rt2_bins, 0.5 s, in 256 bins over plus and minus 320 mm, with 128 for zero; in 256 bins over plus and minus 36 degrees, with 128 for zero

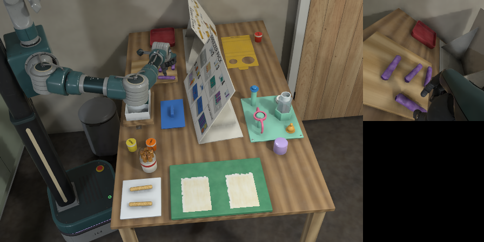R 589 19 864, 0 1 -100, 51 86 1, 16, tips 15 25 124, 15 68 125, 7 43 75, -10 40 66, -22 39 59. Base. Camera 161 -1414 1995, 22 67 -71, 92 -39 -8

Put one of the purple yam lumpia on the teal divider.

0 128 129 120 128 128 128 218 128 129 128 128 128 128 128 128 128 128 128 128 128 128 128 128 128 128
